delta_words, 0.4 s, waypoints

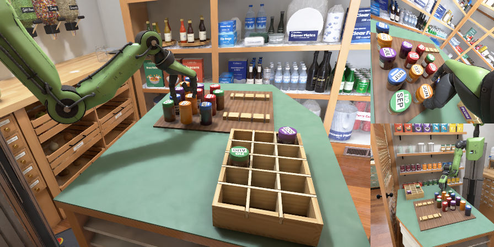R -25 285 754, 0 100 0, 92 0 38, 35, tips 15 12 124, 15 81 126, 6 44 74, -10 41 66. Base. Camera 1293, -4 46 89, 100 8 0

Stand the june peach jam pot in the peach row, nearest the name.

R left 2 down 34 away 2 ccw 1t500500500i500500500m500500500r500500499 B500500500
